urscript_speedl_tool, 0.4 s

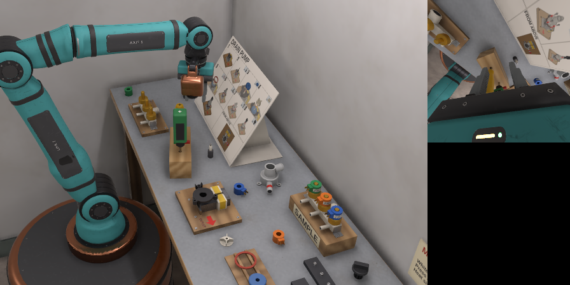R -43 922 1469, -1 100 -5, 100 1 -10, 45. Camera 1112, 1 60 80, 100 -2 0

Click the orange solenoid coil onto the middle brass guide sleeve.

speedl(in_tool([-0.220, 0.181, 0.033, -0.02, 0.01, -0.33]), a=5)
rq_move(151)
